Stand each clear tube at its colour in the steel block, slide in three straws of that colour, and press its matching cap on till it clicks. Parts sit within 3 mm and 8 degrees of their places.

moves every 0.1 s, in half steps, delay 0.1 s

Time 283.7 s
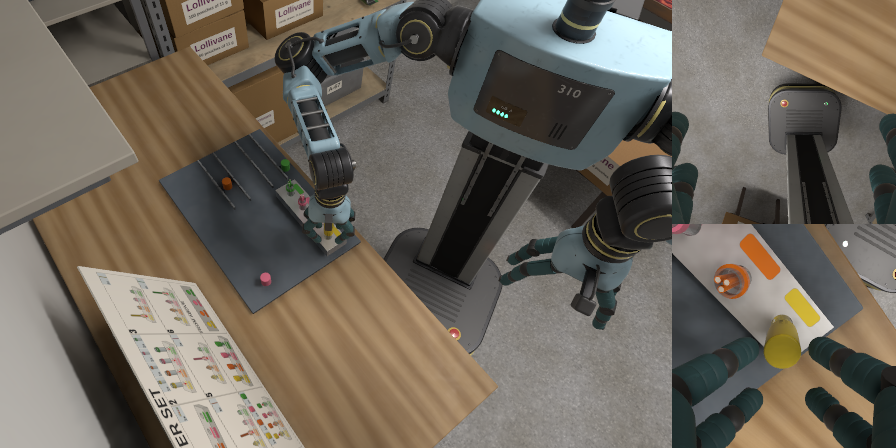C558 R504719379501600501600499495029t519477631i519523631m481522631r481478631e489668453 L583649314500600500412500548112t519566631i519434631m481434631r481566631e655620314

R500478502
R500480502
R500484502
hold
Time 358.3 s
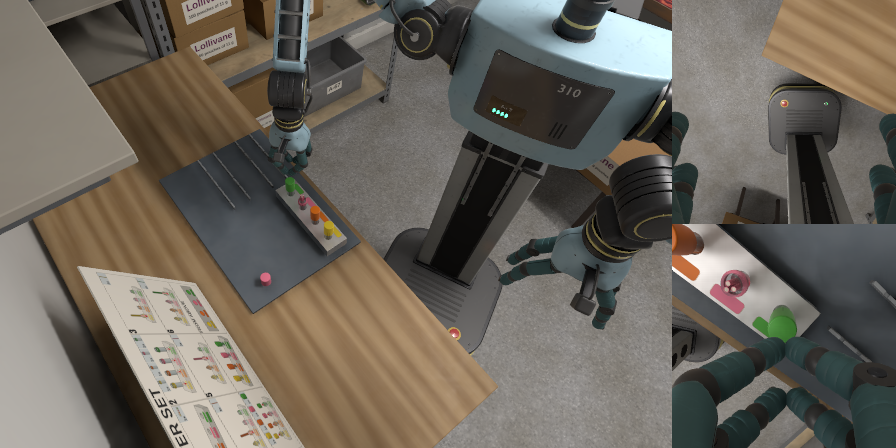C558 R482710418499600500403499523006t518489631i519511631m481512631r481490631e496601471 L583649314500600500412500548112t519566631i519434631m481434631r481566631e655620314

R506480480496546504500
R510484468494570504500t500491500i500509500m500508500
R510488460494588504500t500497500
R507490452492598504500r500499500
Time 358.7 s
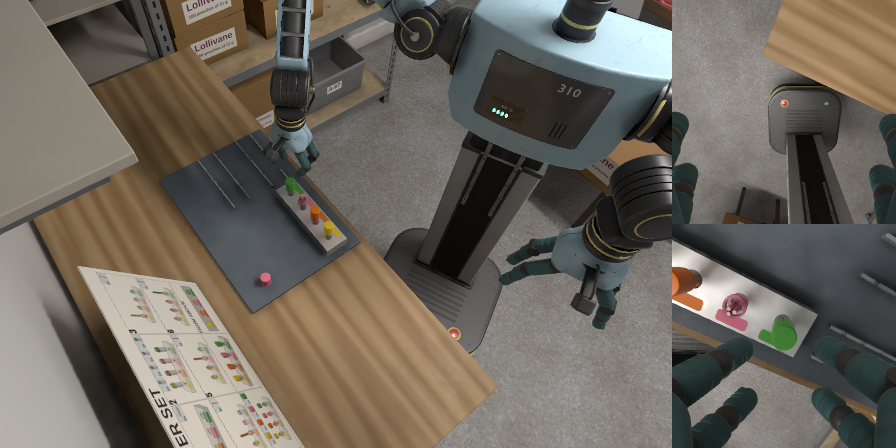C558 R483708414496600498416498554038t518473631i519527631m481527631r481473631e496601470 L583649314500600500412500548112t519566631i519434631m481434631r481566631e655620314

R505492446490602506500t500501500i500499500
R503494442490604506500i500499500
R503498440488604504500
R499498438486604504500
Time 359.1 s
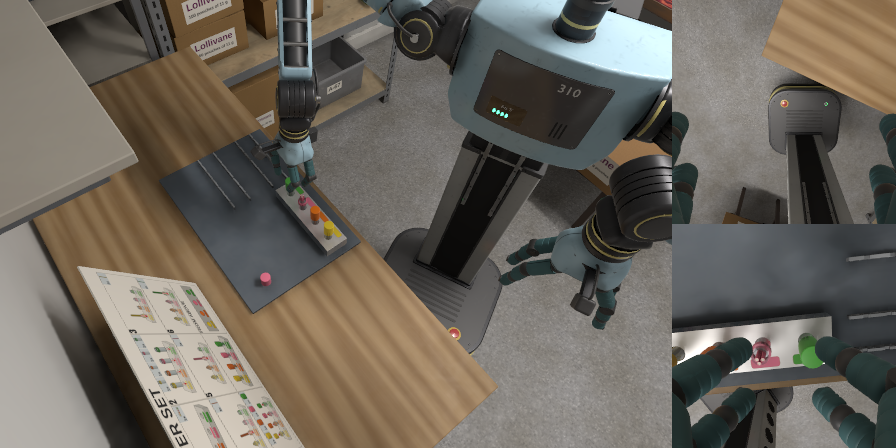C558 R483707404491600497461499592037t518474631i519527631m481527631r481473631e491608468 L583649314500600500412500548112t519566631i519434631m481434631r481566631e655620314

R497500436484604504500
R493500434484604504500
R493500434482604502500
R489500434482604502500
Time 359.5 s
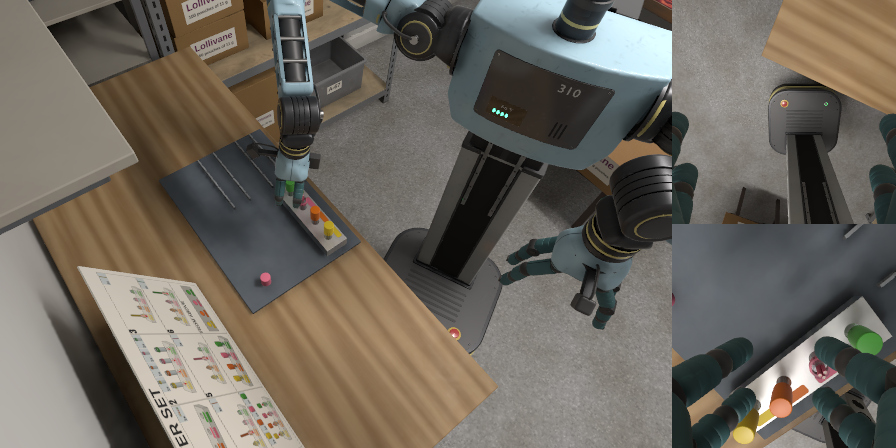C558 R482707393487599495519508598036t518474631i519526631m481527631r481473631e485622466 L583649314500600500412500548112t519566631i519434631m481434631r481566631e655620314

R487502436480604502500
R485504438480602502500
R483504440480602502500
R481504440478602502500
